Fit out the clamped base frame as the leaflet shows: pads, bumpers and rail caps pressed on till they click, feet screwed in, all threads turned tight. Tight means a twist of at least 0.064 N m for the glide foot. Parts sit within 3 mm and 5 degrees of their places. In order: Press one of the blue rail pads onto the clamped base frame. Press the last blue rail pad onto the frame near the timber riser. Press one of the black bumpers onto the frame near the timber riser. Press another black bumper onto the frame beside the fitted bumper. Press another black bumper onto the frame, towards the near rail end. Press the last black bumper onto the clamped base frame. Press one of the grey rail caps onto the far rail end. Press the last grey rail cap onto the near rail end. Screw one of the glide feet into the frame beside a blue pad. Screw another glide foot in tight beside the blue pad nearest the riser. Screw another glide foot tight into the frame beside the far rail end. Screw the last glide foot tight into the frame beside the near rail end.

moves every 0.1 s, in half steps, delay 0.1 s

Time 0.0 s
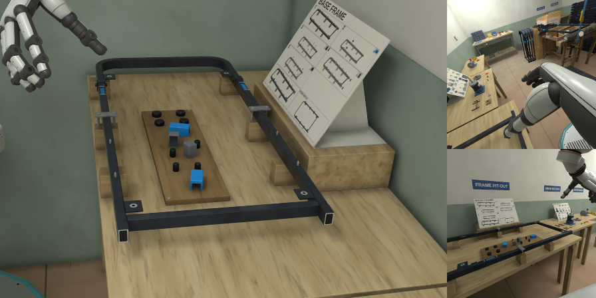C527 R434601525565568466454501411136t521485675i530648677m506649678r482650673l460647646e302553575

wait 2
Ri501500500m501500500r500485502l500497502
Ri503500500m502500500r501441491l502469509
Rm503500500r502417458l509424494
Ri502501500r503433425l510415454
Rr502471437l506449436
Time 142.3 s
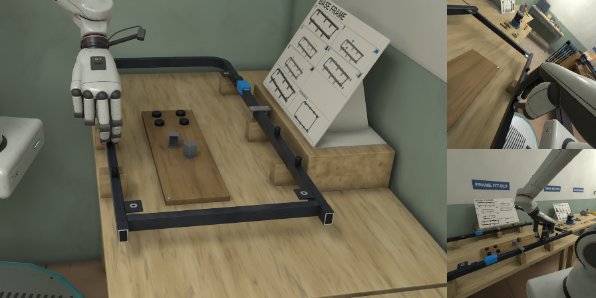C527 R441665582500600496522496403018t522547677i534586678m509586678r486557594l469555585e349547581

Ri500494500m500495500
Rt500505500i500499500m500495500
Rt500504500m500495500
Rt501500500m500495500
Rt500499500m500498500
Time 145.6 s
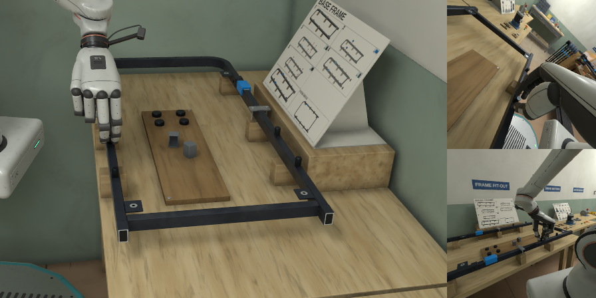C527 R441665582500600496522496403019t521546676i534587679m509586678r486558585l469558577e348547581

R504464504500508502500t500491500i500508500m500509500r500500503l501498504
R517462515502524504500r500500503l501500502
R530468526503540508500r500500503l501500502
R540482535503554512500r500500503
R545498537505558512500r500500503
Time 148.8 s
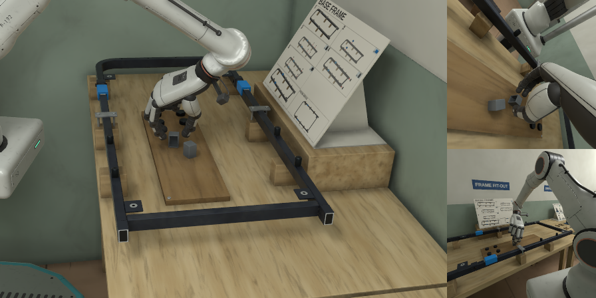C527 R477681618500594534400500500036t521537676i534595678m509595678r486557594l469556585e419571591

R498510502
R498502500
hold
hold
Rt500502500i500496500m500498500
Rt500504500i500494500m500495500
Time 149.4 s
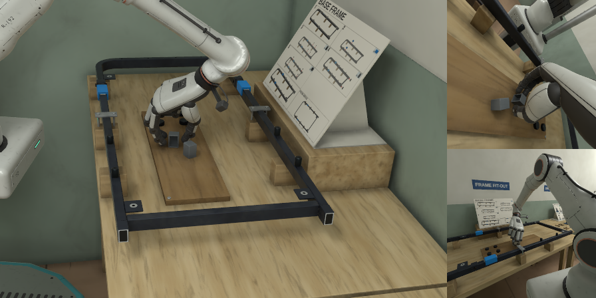C527 R477684618501594534400501500036t521537676i534595678m509595678r486557594l469556585e420572592

Ri500494499
Rt500504500i500494500m500495500
Rt500503500i500495500m500495500
Rt500503500i500495500m500495500
Ri500498499m500499499
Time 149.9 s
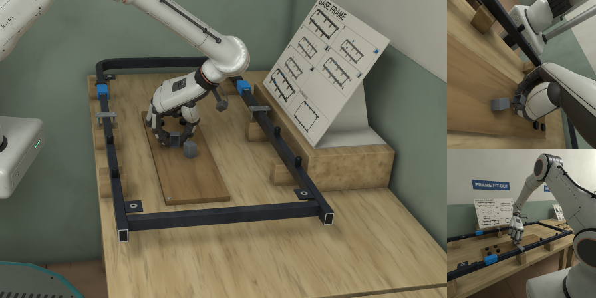C527 R477684618501594534400501500024t521542677i534586678m509588678r486557594l469556585e420572592

Rt501512497i499495498m500496498r500500497l501500497
Rt502520494i498492497m500493496r500500496
Rt503522493i498490497m500491496r500500496l501501496
Ri498488496m500490496r500500496l501501496
Rt502521494r500500496
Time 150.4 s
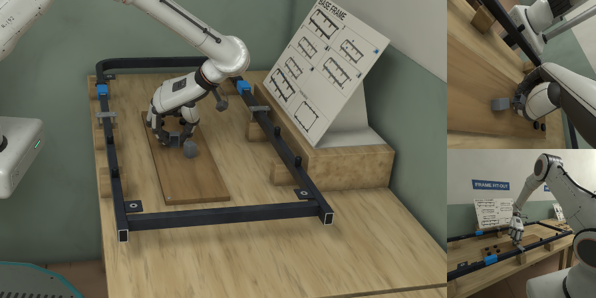C527 R477684618501594534400501500021t521544676i534586678m509588677r486557589l470556581e420572592

Rr500501496l501501497
Rr500501496l500501497
hold
R498494498r500501496l500501497
R498476498
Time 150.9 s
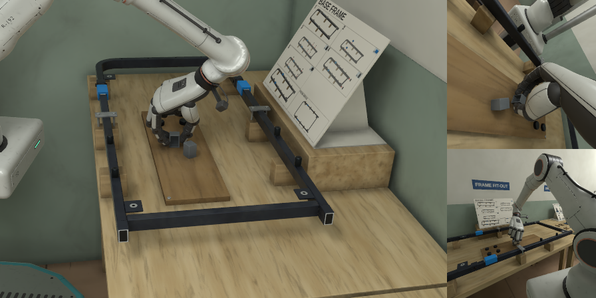C527 R477684618501594534400501500021t521544676i534586678m509588677r486558584l470558576e420572592

R500454498r499501497l500501497
R500432498500498500500
R500422496500496500500r499502498
R502414494502490496500
R505414488504482494500
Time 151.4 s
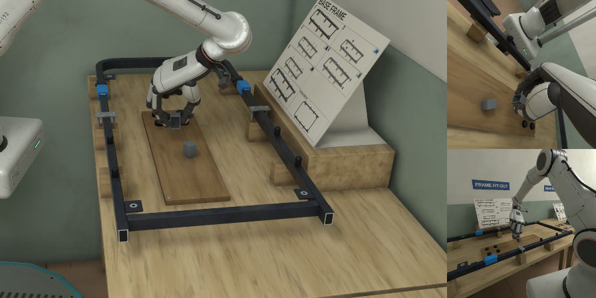C527 R478668618501594535400502498021t521544676i534586678m509588677r486560580l469559573e415568591

R512424475505466488500
R520442463505452482500
R523464456507442480500
R525476452507436478500
R527484450506436476500
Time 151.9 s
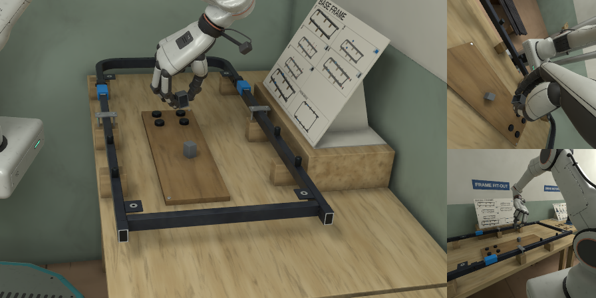C527 R483652610500591541410518460021t521544676i534586678m509588677r486560580l469559573e410564590

R527484450506436474500
R527484452506438474500
R527484452506436474500
R527484452506438474500
R527484452506438474500
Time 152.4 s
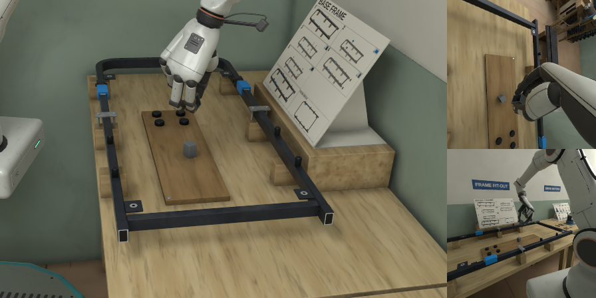C527 R490648597494588547456540420021t521544676i534586678m509588677r486560580l469559573e403559589

R529484450504438474500
R531484450504438474500
R535482448504436474500
R537484448502438474500
R542484441500436474500
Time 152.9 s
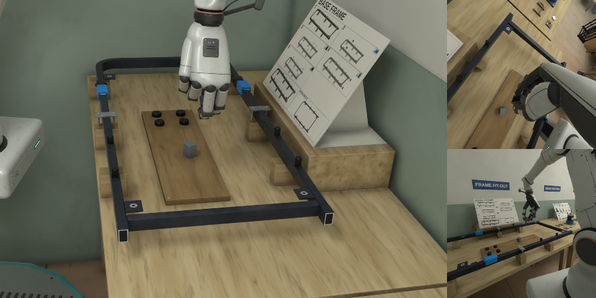C527 R499644583485587546518549414021t521544676i534586678m509588677r486560580l469559573e395555584

R544486439500436476500
R548486437498438476500
R554488432494438476500
R561490428490438477500
R567492423486440477500
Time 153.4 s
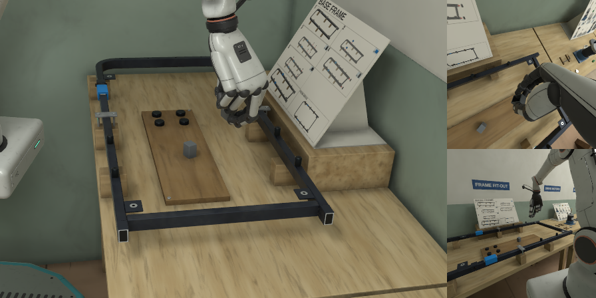C527 R513641565477592533573539443021t521544676i534586678m509588677r486560579l469559573e397556578

R567494423485446479500
R569498421481452479500
R573500423479458481500
R573502425477462483500
R571506427475468484500
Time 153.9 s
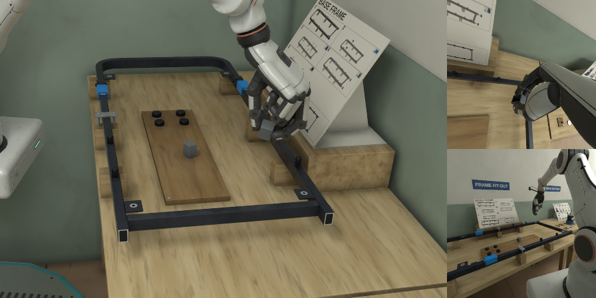C527 R532640544481598507596520480021t521544676i534586678m509588677r486560579l469559573e410565570

R571506427473470484500
R572506429473470484500
R571508427473470484500
R569516427473470484500
R564528434475472486500
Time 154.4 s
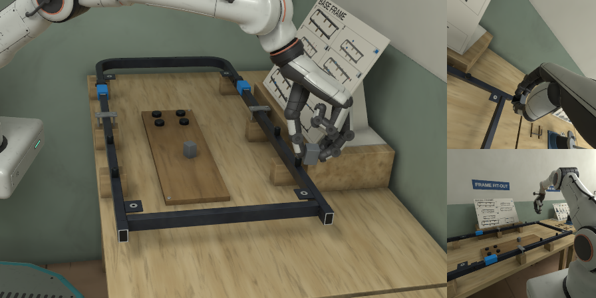C527 R550642525494598482600507504021t521544676i534586678m509588677r486560579l469559573e423580563

R549548451481480487500
R534566466487486491500
R519574481491492493500
R511576487494496494500
R506570494
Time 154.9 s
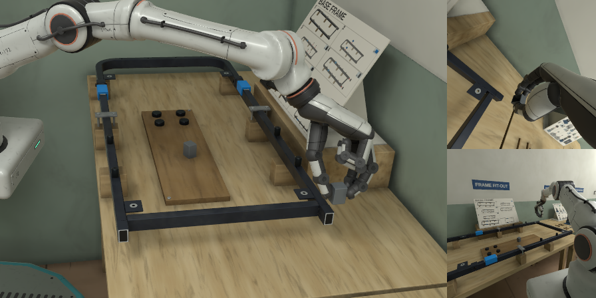C527 R563658511506594467598501521021t521544676i534586678m509588677r486560579l469559573e431593557

R502566498
R498554500500498498500
R498542502
R498522500
R498508502
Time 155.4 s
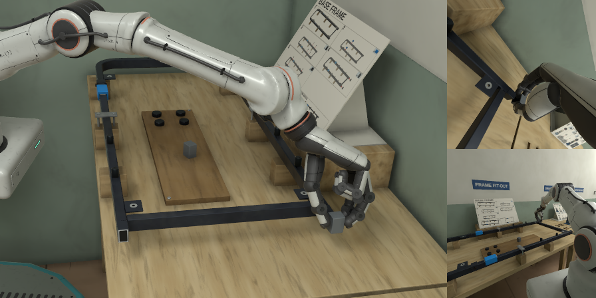C527 R564672511507594466598500522021t521544676i534586678m509588677r486560579l469559573e432596557

hold
hold
R498498500
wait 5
R498498502
hold
R498496502
hold
hold
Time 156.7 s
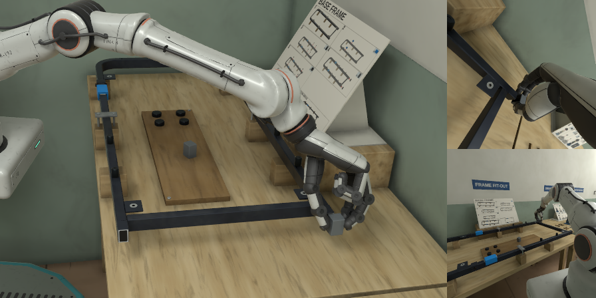C527 R564674511508594466598500522021t521544676i534586678m509587677r486560579l469559573e432596557

R494500504500504498500
R492500507500508498500
R493500509500508498500t503521494i498489497m499490497r500501500
R495500508498506498500
R495500508498504498500
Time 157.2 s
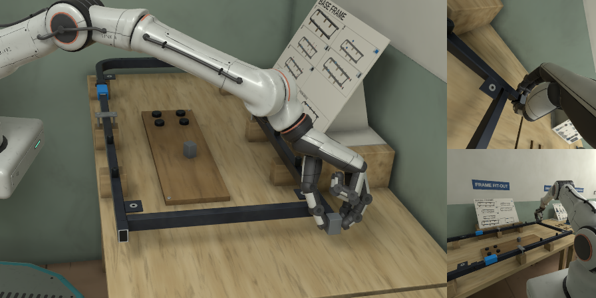C527 R563674512507594466598499517021t522544676i534586678m509587678r486560580l469559573e431593558

R495500510
R495498510
R495496510
hold
R498498504
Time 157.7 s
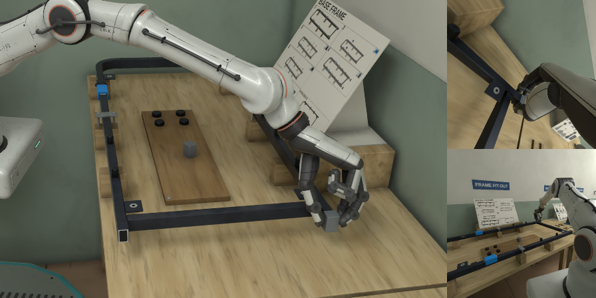C527 R562674515508593465599498516021t522544676i534586678m509587678r486561580l469559573e430590560

R498498502
hold
R498498502t503526491i498486495m499488494
R497498510t505541483i497478491m499481490
R493498520t506547479i496475490m499478489
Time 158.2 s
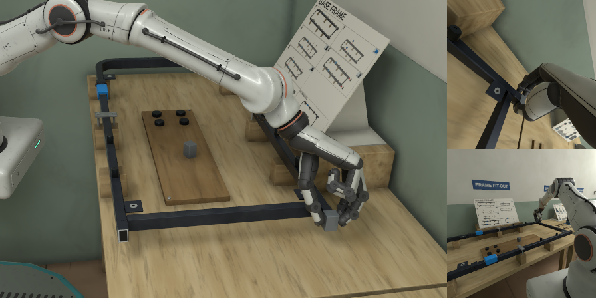C527 R562674515507594465599498516021t522544676i534586678m509587678r486561580l469559573e429590560

R492498527t506548478i495475490m499477489
R492498529
R490500533m497476489
R488500537
R490498535
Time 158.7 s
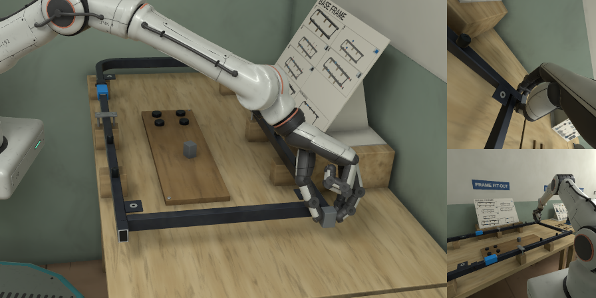C527 R561674519508593464599497516019t517546675i533585678m507588678r486561580l469559573e428586562

hold
Rt512546479i496476490m502475487
hold
R494496526
R492496533
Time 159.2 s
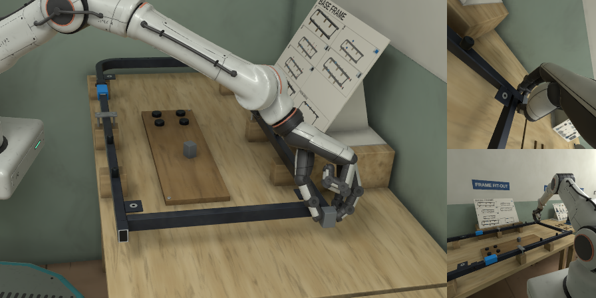C527 R561675520508593465599497516018t514546675i533583677m509588678r486561580l469559573e427585563

R491496539
R491496539
hold
hold
R493494522
R497494510
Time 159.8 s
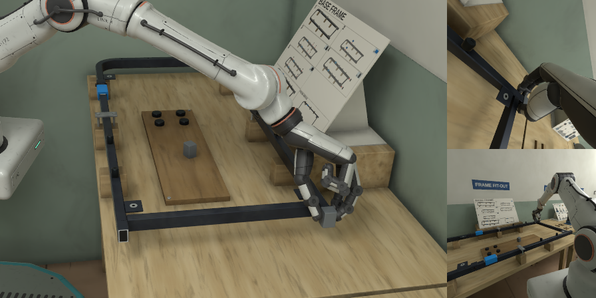C527 R561675521509593464599497515017t511547675i533583677m509588678r486561580l469559573e427585563

R500494500
R502494494
R502494496
hold
hold
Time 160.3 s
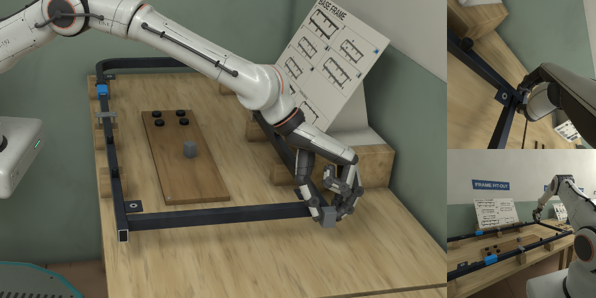C527 R561675520508594466599498516018t513546675i534582677m510587678r486561580l469559573e428587562

R498496502500500500500t506525492i498489496m498488495
R498498504t499500500i500499500m500499500
Rt500499500i500501500m500501500
Rt501499500i500502500m500501500
Rt501499500i500502500m500502500
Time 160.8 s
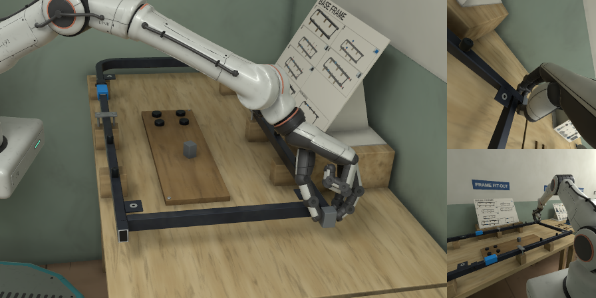C527 R561675520508594466599498516021t513543676i534583678m510589678r486561580l469559573e428587562

Rt501498500i500502500m500502500
Rt504493500i500509500m500508499r500499502l501498503
Rt506495500m499506499r500497509l501496505
Rt505497501i499507500m499503500r500499507l501498507
R496494502t504500501r500499503l500499504
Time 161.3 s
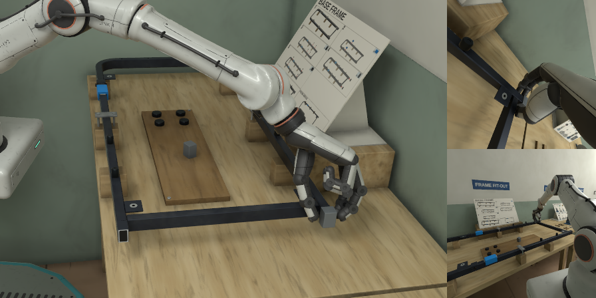C527 R561675520507594466599498516036t518537676i534593678m510596677r486558586l469556577e428587562

R494478506i500502501r500500503l500500502
R489460517502502500500t504500500i500501500l500500502
R472450536506510500500t504500500r500500503l501500502
R453454553512518499500r500500503l501500502
R440466568516524499500t506499501r500500503l501500502
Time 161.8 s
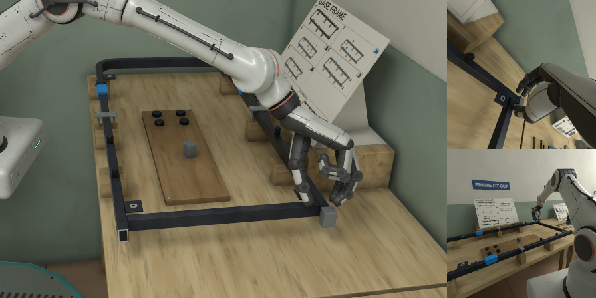C527 R557666525506595469599497511036t521538676i533595678m509596678r486558590l469556581e425581565

R432478571518528501500t500500501l500500503
R429484575518528501500t498500500r500499502
R429484575518528501500
R427484577520530501500
R427488575520530499500l501500500
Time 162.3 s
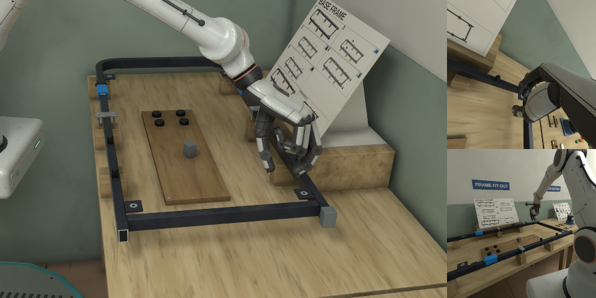C527 R540661544503598482599495487037t522537677i533595678m509596678r486557594l469556585e409564574

R425492575520528499500
R423496575520528499500
R425500575518528497500
R425504575518530495500
R425508575518530495500
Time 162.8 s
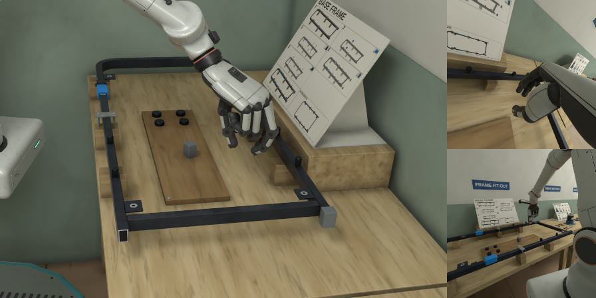C527 R519660567506600501590495457037t521537677i533595678m509596678r486557594l470556585e391553582

R425512577518528495500
R423516577518528493500
R423520575518528493500
R425520573516528493500
R425522573516528493500
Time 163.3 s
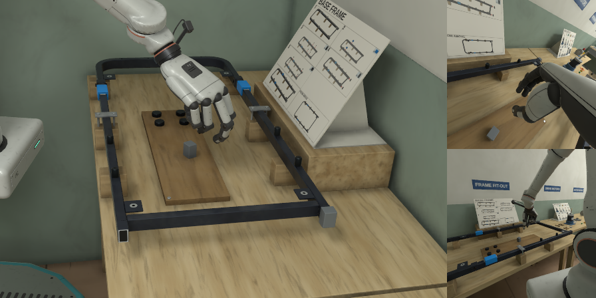C527 R499663588517598513574496433037t521537677i533595678m509596678r486557594l470556585e374548587

R432528567516524493500
R442534558514520495500
R464536536508512497500
R483534517504506500500
R492524505504502502500
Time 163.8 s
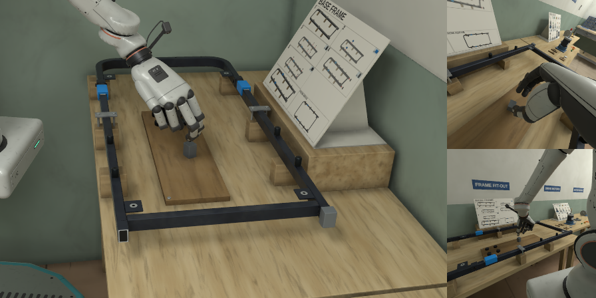C527 R485671603527595518560498420037t521537677i533595678m509595678r486557594l470556585e367547588

R496510500
hold
hold
hold
hold
hold
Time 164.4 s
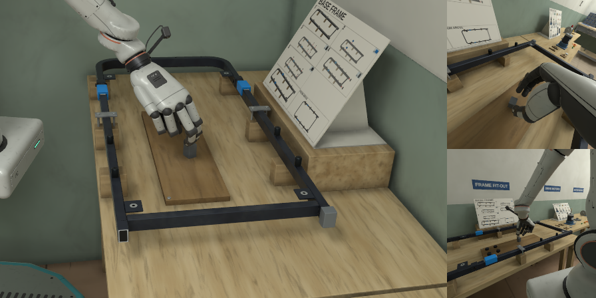C527 R485673604526594520560500420037t521537677i533595678m509595678r486557594l470556585e369547589

hold
hold
R500500498
hold
R500500498
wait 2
R504512504
R510526507500502500500
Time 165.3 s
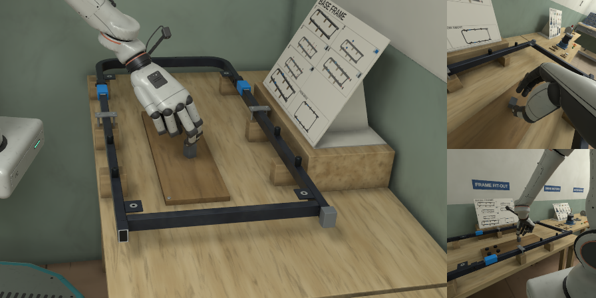C527 R485674603526594520560500420037t521537677i533595678m509595678r486557594l470556585e369547589

R511534509
R507536508
R504532504
R502524502
R500514500
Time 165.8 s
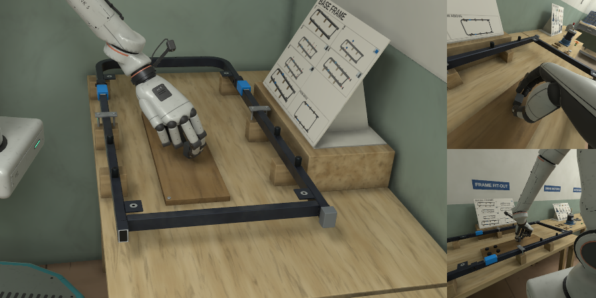C527 R488683606526595520560500420037t521537677i533595678m509595678r486557594l470556585e378549592

R498504498
hold
hold
Rt500503500i500499500m500497500
Rt500505500i500496500m500495500
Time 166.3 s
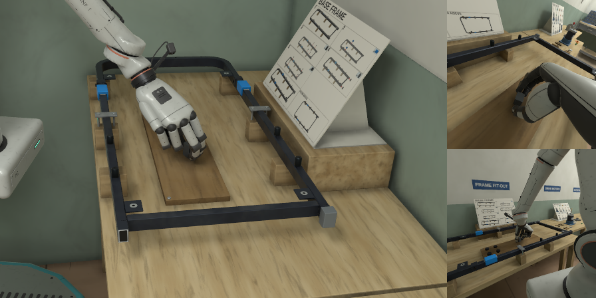C527 R488684606526594520559500420037t521537677i533595678m509595678r486557594l470556585e380550593

Rt500505500m500495500
Rt500505500i500496500m500495500
Rt500504500i500496500m500495500
Rt500504500m500495500
Rt500501499i500501500m500499499
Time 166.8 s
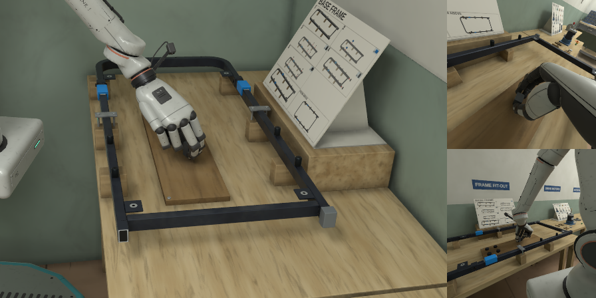C527 R488684606526594520559500420024t522543677i534590678m509588678r486557594l470556585e380550593

Rt500509497i500498499m499496498r500500498l500500499
Rt501518495i499493498m499493497r500500496l500500496
Rt502523493i498490497m499489496r500500496l501500496
Rr500500496l501501496
Rt502520494i499490497m500488495r500500496l501501496
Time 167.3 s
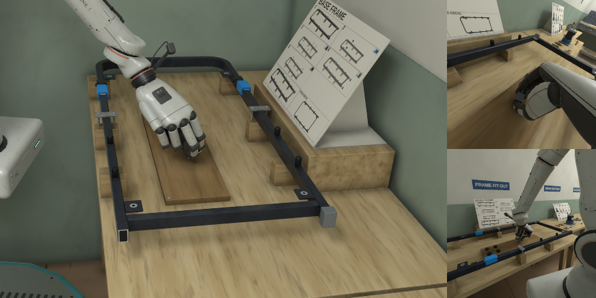C527 R488684606526594520559500420021t522546676i533590678m509588678r486557590l470556581e380550593

Rr500500496
Rr500501496l500501497
Rr500501496l500501497
R500494498
R500478498r499501497l500501497
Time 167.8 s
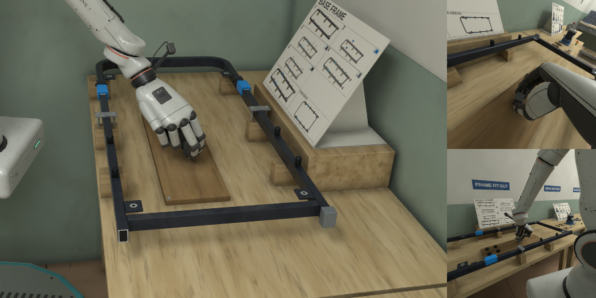C527 R488684606526594520559500420021t522546676i534589677m509588678r486558583l470558575e380550593

R498458498
R498436494r499502498l500501498
R497424488500496500500
R494422472500492500500
R491428452500486500500r500502499
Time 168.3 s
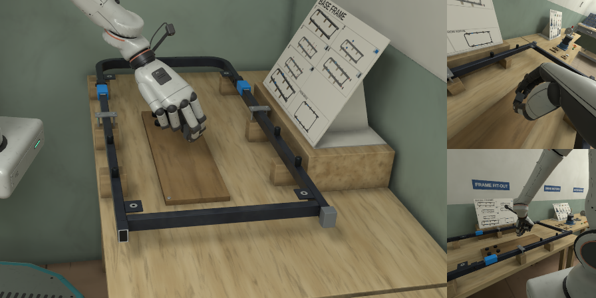C527 R487669604526594520561500421021t522546676i534589677m509588678r486560580l469559573e370548589

R488446433500482500500
R485462423500480500500
R485474427500480500500
R488480443498484500500
R489484451498488500500
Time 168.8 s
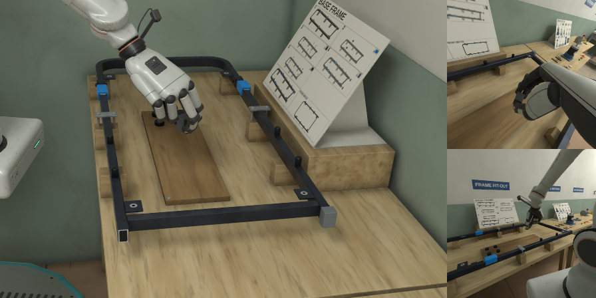C527 R484658586522594525574500432021t522546676i534589677m509588678r486561580l469559572e353547585

R489488453498488500500
R491488452498488500500
R491486454500488500500
R491486456500490500500
R491488458498490500500
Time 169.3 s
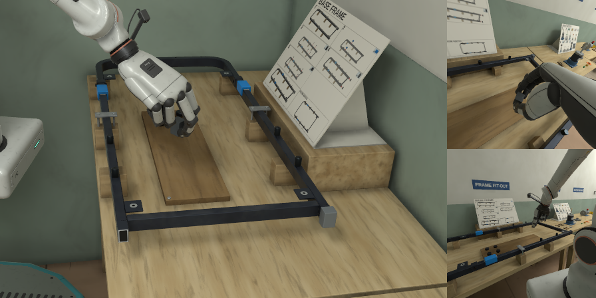C527 R481654574519594527581501441021t522546676i534589677m509588678r486561580l469559572e349547586

R491490458498488500500
R491490454500486500500
R491490450500486500500
R491488447500486500500
R489490447500486500500
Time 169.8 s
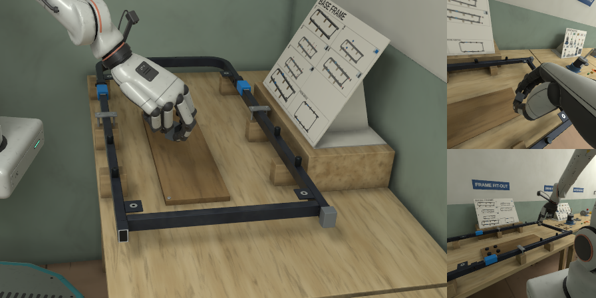C527 R479651561515594529587501451021t522546676i534589677m509588678r486561580l469559572e350547588

R488488435498482500500
R485488419498476500500
R482490407500474500500
R481492399500472500500
R481494399500472500500
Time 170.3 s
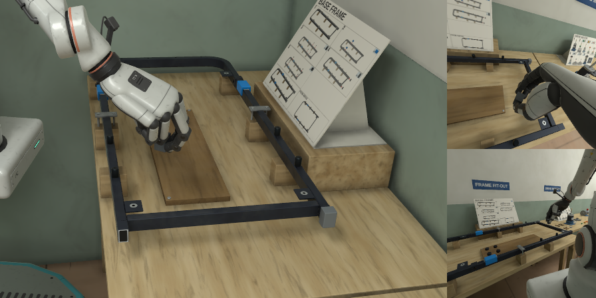C527 R474648540510594532596500470021t522546676i534589677m509588678r486561580l469559572e359547584

R481496399498472502500
R480500401498472502500
R479504399500470502500
R481506399500472502500
R481504399500472500500
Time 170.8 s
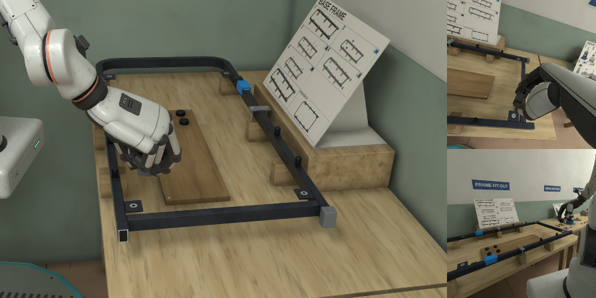C527 R469648512500594533600501498021t522546676i534589677m509588678r486561580l469559572e374551565

R482512405500472500500
R482526413500476502500
R488544433500482502500
R491558456498488500500
R494566476498492500500
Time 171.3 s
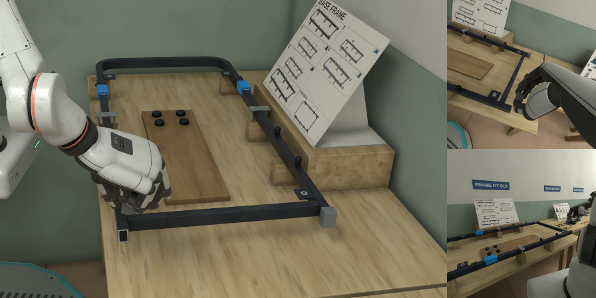C527 R464656489493594533598501520021t522546676i534589677m509588678r486561580l469559572e385563542

R497564492
R498558498
R498542502498500500500
R498526502
R500510502
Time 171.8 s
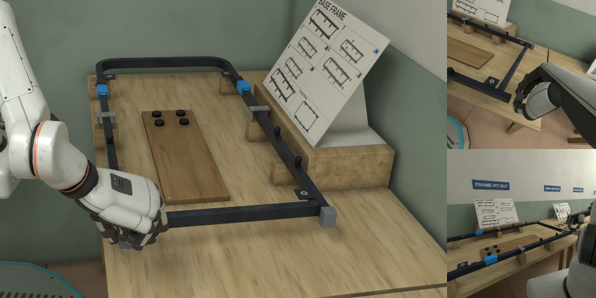C527 R463671486491594532597501522021t522546676i534589677m509588678r486561580l469559572e388569534

R500500502
hold
R498498502
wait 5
R498498504
R498496506
